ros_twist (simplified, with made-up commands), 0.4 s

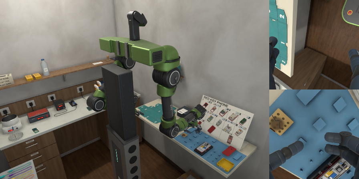R 454 -151 958, 24 -1 -97, 79 -58 20, 34, tips 0 -26 129, 12 25 130, -12 25 130. L 160 232 1010, 45 6 -89, -88 -13 -45, 126, tips 0 75 145, 12 -74 147, -12 -74 147. Base. Camera -588 -930 1931, 49 77 -41, 83 -56 -6

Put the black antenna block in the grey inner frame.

right_twist: {linear: {x: 0.029, y: 0.069, z: -0.009}, angular: {x: -0.24, y: -0.24, z: 1.19}}
right_gripper: {position: 0.034}
right_thumb: {thumb_x: 0.000, thumb_y: 0.000, thumb_z: 0.000}
right_index: {index_x: 0.000, index_y: 0.000, index_z: 0.000}
right_middle: {middle_x: 0.000, middle_y: 0.000, middle_z: 0.000}
left_twist: {linear: {x: 0.000, y: 0.000, z: 0.000}, angular: {x: 0.00, y: 0.00, z: 0.00}}
left_gripper: {position: 0.126}
left_thumb: {thumb_x: 0.000, thumb_y: 0.000, thumb_z: 0.000}
left_index: {index_x: 0.000, index_y: 0.000, index_z: 0.000}
left_middle: {middle_x: 0.000, middle_y: 0.000, middle_z: 0.000}
cmd_vel: {linear: {x: 0.000, y: 0.000}, angular: {z: 0.000}}
